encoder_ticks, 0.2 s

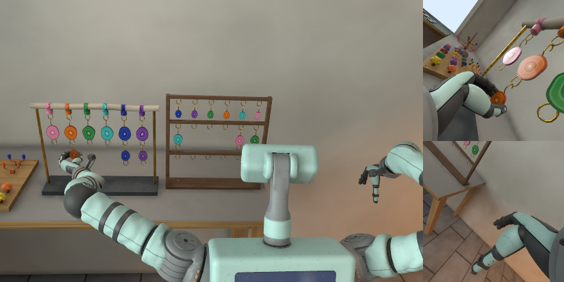R joints 80 148 -38 132 144 -68 42, 386 -357 1024, 0 0 -100, 100 0 0, 81, tips 13 -10 103, 18 89 104, 3 90 105. L joints 111 89 -120 75 6 -50 -123, 719 620 950, 100 -1 0, -1 -100 1, 27, tips 14 -19 105, 18 -58 106, 3 -59 106. Torso joints 94. Base. Camera -585 250 1707, 88 -9 -47, -8 -100 6
2964,3727,1621,3550,3684,1271,2531,81,13,-10,103,18,89,104,3,90,105,3311,3063,677,2904,2115,1474,646,27,14,-19,105,18,-58,106,3,-59,106,94,0,0,2048

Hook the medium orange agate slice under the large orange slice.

2964,3727,1621,3551,3684,1271,2531,81,13,-10,103,18,89,104,3,90,105,3311,3063,678,2904,2115,1474,646,30,14,-18,105,18,-59,106,4,-60,106,94,0,0,2048
